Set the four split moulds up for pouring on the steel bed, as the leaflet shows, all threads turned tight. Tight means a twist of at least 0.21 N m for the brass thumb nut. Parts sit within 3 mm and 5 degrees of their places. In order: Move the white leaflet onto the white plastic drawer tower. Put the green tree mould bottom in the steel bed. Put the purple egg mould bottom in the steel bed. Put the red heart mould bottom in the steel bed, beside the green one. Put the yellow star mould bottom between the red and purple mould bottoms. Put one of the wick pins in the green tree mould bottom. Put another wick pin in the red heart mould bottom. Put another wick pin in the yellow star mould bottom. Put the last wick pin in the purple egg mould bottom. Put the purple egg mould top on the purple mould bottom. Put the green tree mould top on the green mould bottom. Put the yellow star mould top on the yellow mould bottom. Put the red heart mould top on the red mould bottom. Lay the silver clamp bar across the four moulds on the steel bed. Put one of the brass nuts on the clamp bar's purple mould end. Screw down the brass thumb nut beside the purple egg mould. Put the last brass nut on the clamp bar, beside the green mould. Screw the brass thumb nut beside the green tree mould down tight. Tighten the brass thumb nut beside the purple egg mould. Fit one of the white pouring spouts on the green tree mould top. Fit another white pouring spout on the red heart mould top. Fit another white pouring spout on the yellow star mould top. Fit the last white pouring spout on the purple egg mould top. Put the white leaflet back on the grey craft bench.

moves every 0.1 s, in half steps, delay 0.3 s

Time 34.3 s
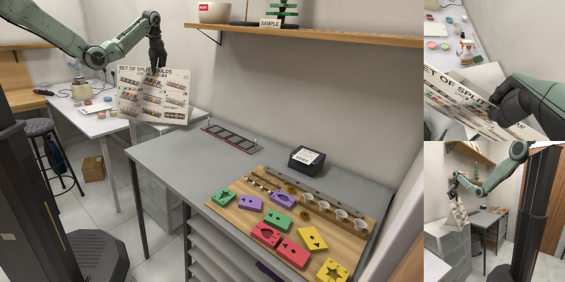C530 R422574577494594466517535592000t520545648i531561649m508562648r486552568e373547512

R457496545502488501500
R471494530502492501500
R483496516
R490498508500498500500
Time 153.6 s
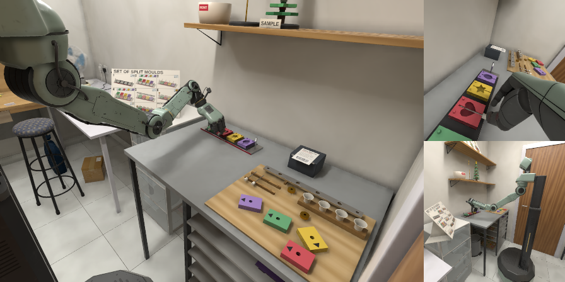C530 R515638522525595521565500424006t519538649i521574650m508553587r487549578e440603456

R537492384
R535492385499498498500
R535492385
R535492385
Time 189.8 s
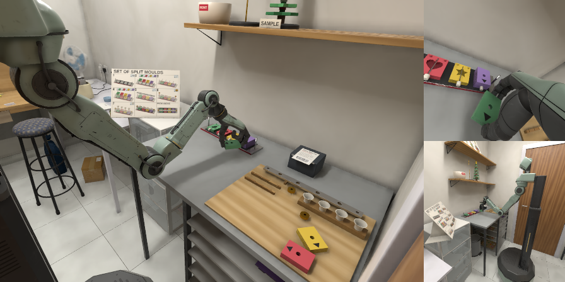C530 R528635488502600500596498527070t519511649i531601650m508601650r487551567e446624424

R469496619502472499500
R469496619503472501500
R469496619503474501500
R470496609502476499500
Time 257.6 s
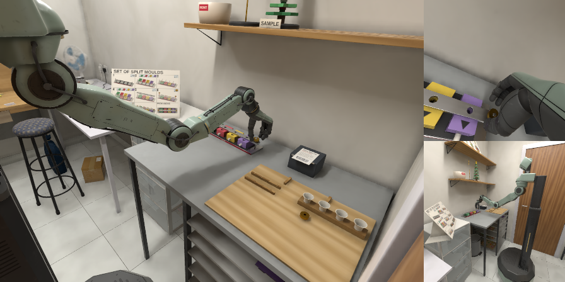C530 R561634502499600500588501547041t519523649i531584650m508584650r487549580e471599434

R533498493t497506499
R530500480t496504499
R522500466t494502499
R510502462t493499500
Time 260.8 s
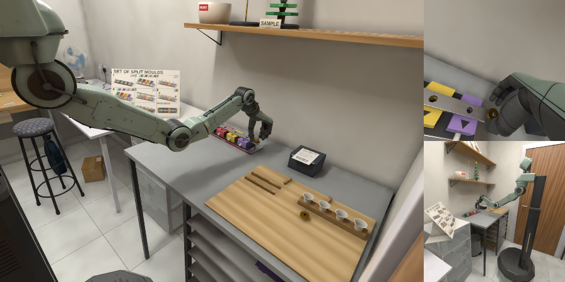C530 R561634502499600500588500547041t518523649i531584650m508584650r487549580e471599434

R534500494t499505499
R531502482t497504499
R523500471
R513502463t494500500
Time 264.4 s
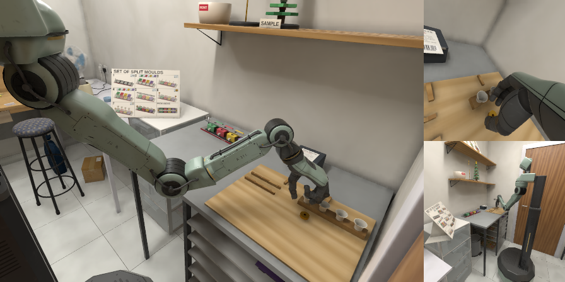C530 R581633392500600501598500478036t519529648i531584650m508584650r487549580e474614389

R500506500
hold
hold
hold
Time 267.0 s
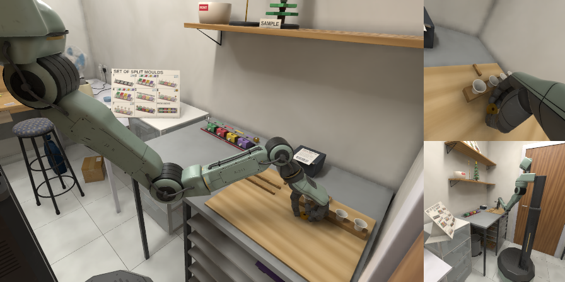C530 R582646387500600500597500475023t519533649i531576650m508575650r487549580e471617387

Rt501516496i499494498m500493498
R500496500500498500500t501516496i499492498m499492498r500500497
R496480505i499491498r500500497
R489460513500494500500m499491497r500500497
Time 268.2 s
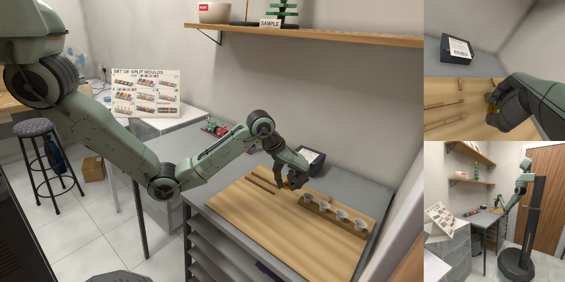C530 R567627406501600499600499503019t520536648i531575650m508574650r487550569e467620391

R456470553501478502500
R471480538501484502500
R483486523502490503500
R491492512501494502500
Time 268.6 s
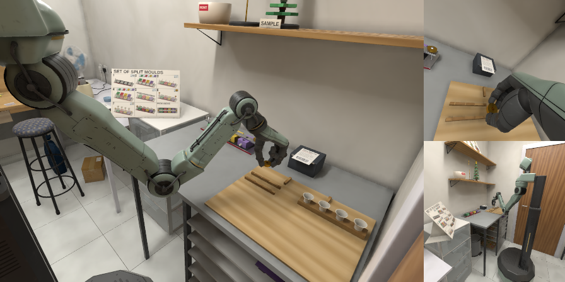C530 R553617423501600499596499527019t520536648i531575650m508574649r487552568e465621397

R496496505
hold
R500498500501500502500
R500500500
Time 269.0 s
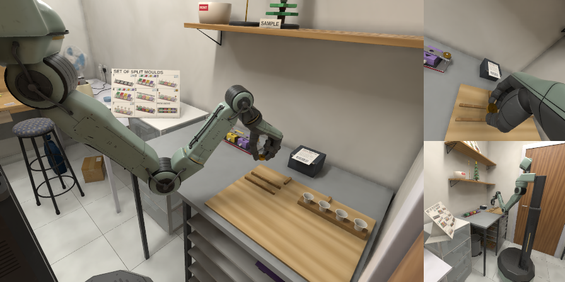C530 R550615427500600499594500533019t520536648i531575650m508574649r487552568e466620399

hold
B500500502
B500500506
B500500512
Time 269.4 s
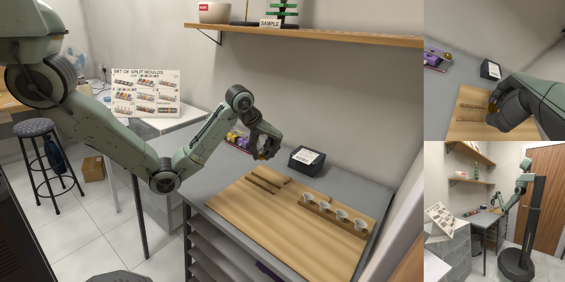C530 R550615427500600500594500533019t520536648i531575650m508574649r487552568e466620399

B500500517
B500500521
R499498503 B500500526
B500500530
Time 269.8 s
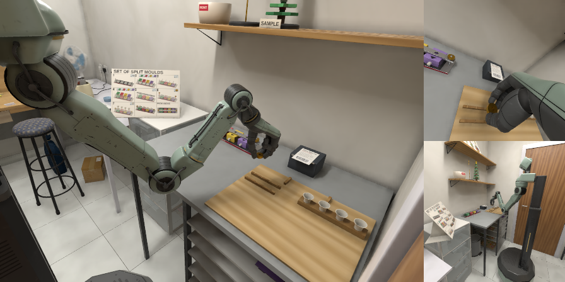C530 R548615431500600500593500536019t520536648i531575650m508574649r487552568e465620400

Rt501522493 B500500534
B500500538
R498500501 B500500543
B500500546
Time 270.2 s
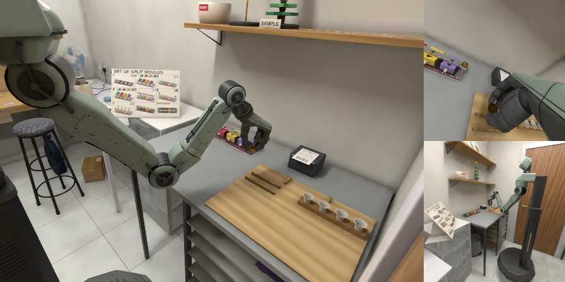C530 R543615444500600500590500543019t520536648i531575650m508574649r487552568e463620406

B500500549
B500500553
B500500556
B500500559
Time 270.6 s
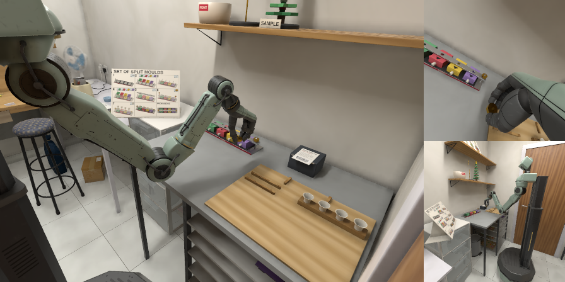C530 R531615464500600500584500555019t519536648i531575650m508574649r487552568e457620415

B500500561
B500500564
B500500565
B500500567
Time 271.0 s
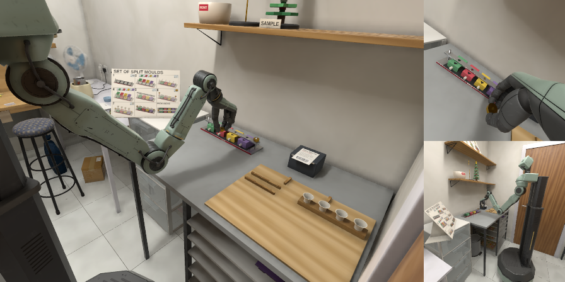C530 R513615487500600500573500569019t519536648i531575650m508574649r487552568e449620426

B500500568
B500500570
R498498502 B500500570
B500500571
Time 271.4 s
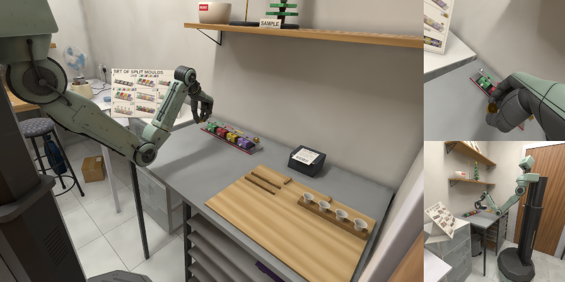C530 R486615510500600500557500582019t519536648i531575650m508574649r487552568e437620437

R500500500 B500500570
B500500570
B500500570
B500500569
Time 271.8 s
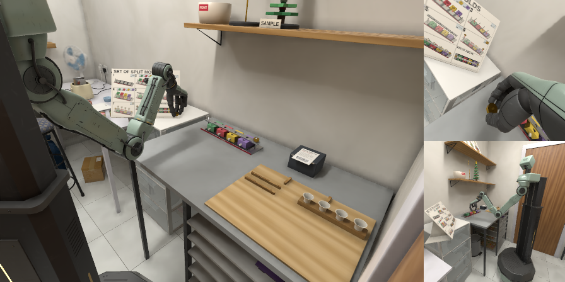C530 R454615528500600500539500592019t519536648i531575650m508574649r487552568e421620445

B500500568
B500500566
B500500564
B500500562
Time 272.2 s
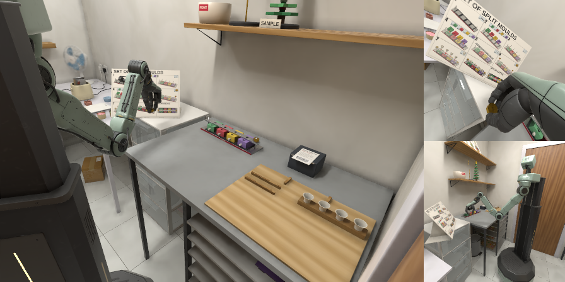C530 R419615538500600500518500598019t519536648i531575650m508574649r487552568e404620450

B500500559
B500500557
B500500554
B500500551
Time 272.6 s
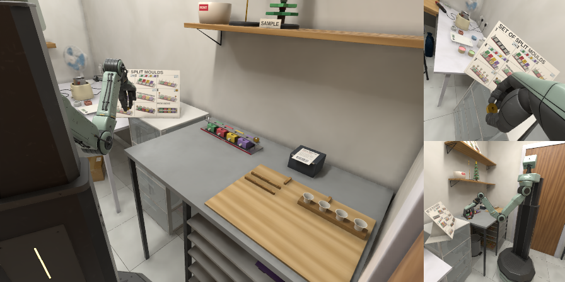C530 R386615540500600500499500600019t519536648i531575650m508574649r487552568e388620452

B500500547
R502498499 B500500544
B500500540
B500500536
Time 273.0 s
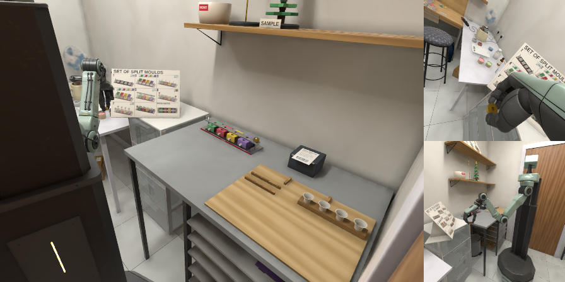C530 R359615537500600500483500598019t519536648i531575650m508574649r487552568e375620450

B500500531
R501500502 B500500527
B500500522
R502500499 B500500518
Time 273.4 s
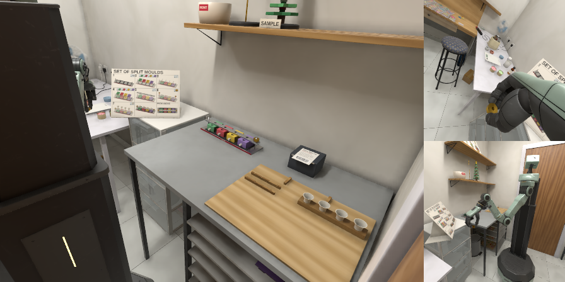C530 R339615532500600500471500596019t519536648i531575650m508574649r487552568e365620448

R503500501 B500500513
B500500509
hold
B505500501
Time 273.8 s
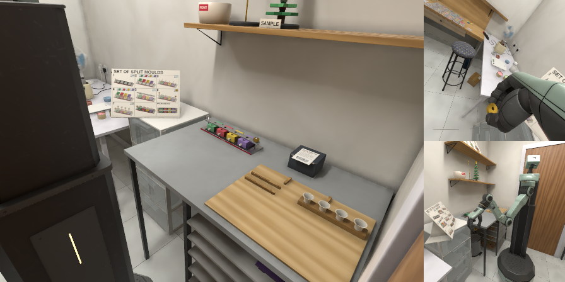C530 R329615529500600500465500594019t519536648i531575650m508574649r487552568e359620446

B517500499
R498500501 B530500499
B541500499
B548500500
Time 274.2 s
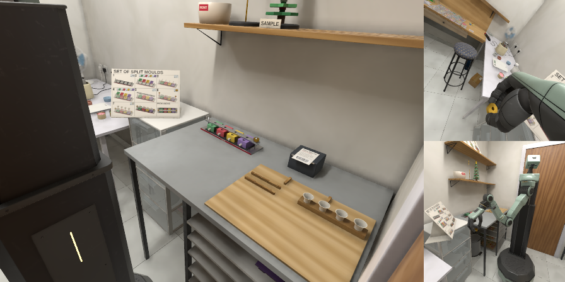C530 R327614529500600500464500593019t519536648i531575650m508574649r487552568e358620446

B551500500
B549500499
B543500499
B533500500
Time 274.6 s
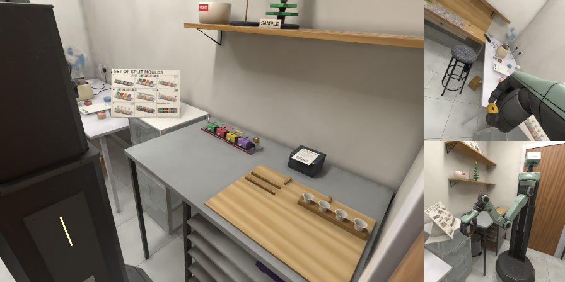C530 R313615542500600500464500593019t519536648i531575650m508574649r487552568e346620457

Rt500522493m500491496 B521500500
hold
B500500497
B499500492
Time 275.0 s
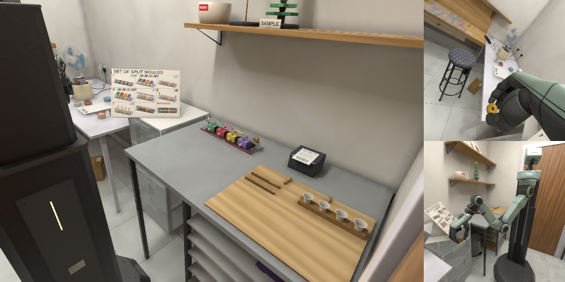C530 R300615554500600499464501593019t519536648i531575650m508574649r487552568e332620470

B500500485
B500500479
R499502503 B500500474
B500500470
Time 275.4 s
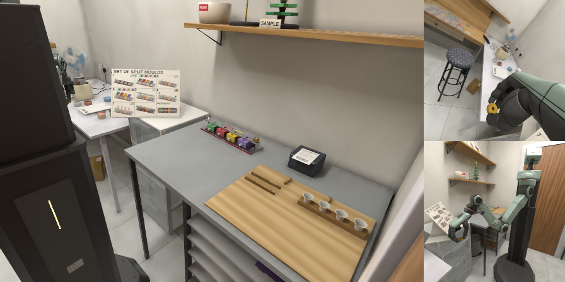C530 R303614555500600500466500594019t518536648i531575649m508575650r487552568e331620472

Rt503521494m499489496 B500500465
B500500460
R501500502 B500500455
B500500451
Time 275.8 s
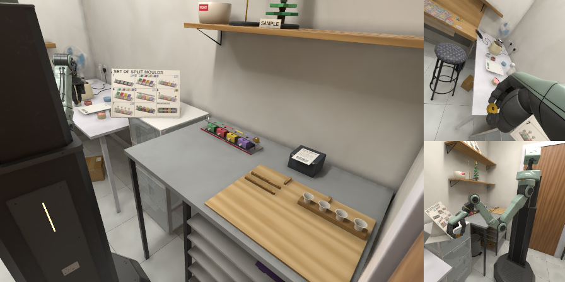C530 R316615560500600500473500596019t518536648i531575649m508575650r487552568e337620474

B500500447
B500500444
B500500441
B500500438
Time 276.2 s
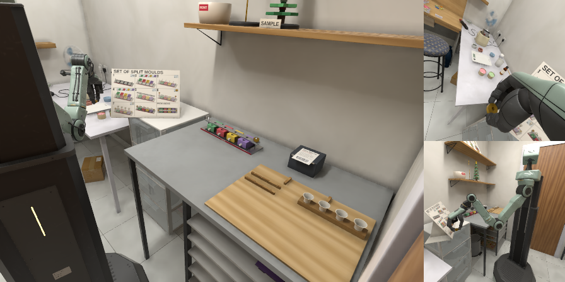C530 R340615565500600500487500599019t519536648i531575649m508574650r487552568e348620476

R501500499 B500500436
B500500434
B500500432
B500500431
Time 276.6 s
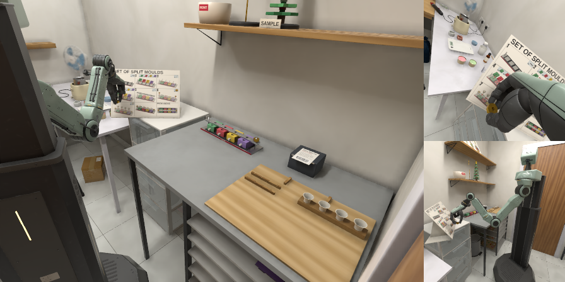C530 R371615566500600500506500600019t519536648i531575649m508574650r487552568e363620478

B500500430
B500500430
B500500431
B500500431
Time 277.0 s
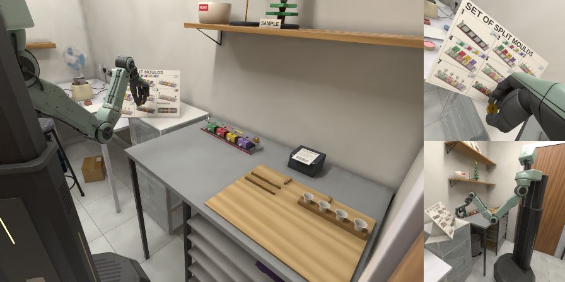C530 R406615560500600500526500596019t519536648i531575649m508574650r487552568e380620475

B500500432
B500500434
B500500436
B500500438
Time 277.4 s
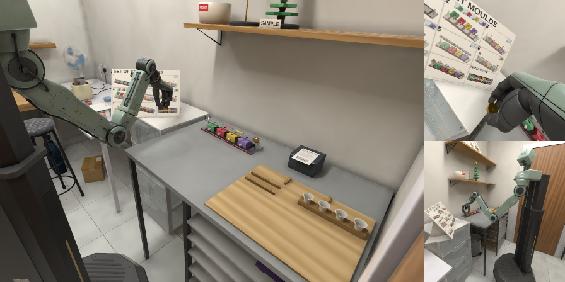C530 R440615547500600500546500589019t519536648i531575649m508574650r487552568e396620470

B500500441
B500500444
B500500448
B500500451
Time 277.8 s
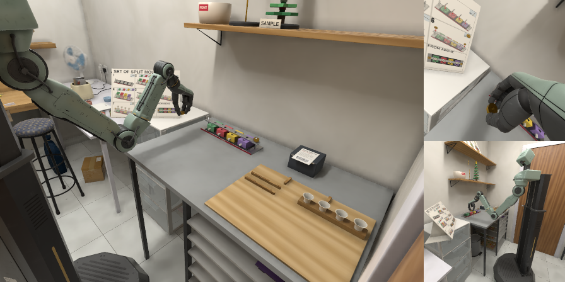C530 R468615529500600500562500578019t519536648i531575649m508574650r487552568e410620462

B500500456
B500500460
R498498502 B500500465
B500500470
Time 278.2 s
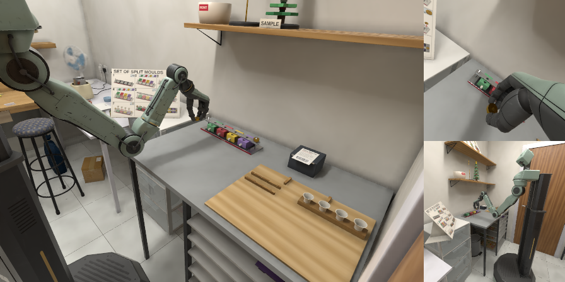C530 R488615510500600500574500567019t519536648i531575649m508574650r487552568e420620453

B500500475
R498500500 B500500480
B500500485
R499500502 B500500491
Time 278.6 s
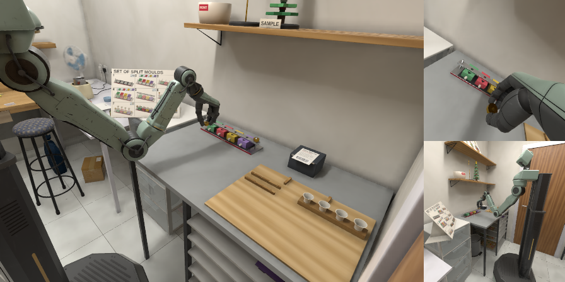C530 R498615497500600500580500559019t519536648i531575649m508574650r487552568e426620446

Rt503522493
hold
hold
R499502521500498500500
